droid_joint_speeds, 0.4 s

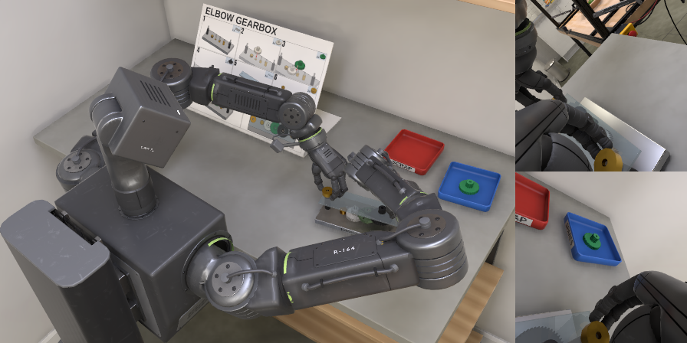R joints 119 53 -125 119 62 -76 103, 516 -255 921, -1 2 -100, 84 -54 -2, 25, tips 13 20 105, 20 58 106, 6 59 105, -9 34 55, -18 33 49. L joints 96 17 -98 90 111 -50 -27, 474 -88 921, 1 1 -100, 5 100 2, 26, tips 13 -21 104, 20 -59 105, 5 -59 105, -8 -34 55, -18 -33 49. Torso joints 642. Base. Camera -303 -671 1909, 51 52 -69, 66 -75 -8

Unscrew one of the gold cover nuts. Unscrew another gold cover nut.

[0.21, -0.30, -0.31, -0.11, 0.29, -0.03, 0.51, 0.93, 0.002, 0.018, -0.004, 0.000, -0.011, -0.003, -0.001, -0.006, -0.003, 0.000, 0.000, 0.000, 0.000, 0.000, 0.000, -0.09, -0.11, 0.12, -0.26, 0.21, -0.35, -0.61, 0.92, 0.000, -0.011, -0.002, 0.000, 0.004, 0.000, 0.000, 0.007, -0.002, 0.000, 0.000, 0.000, -0.001, 0.000, 0.002, 0.001, 0.000, 0.000, 0.000]
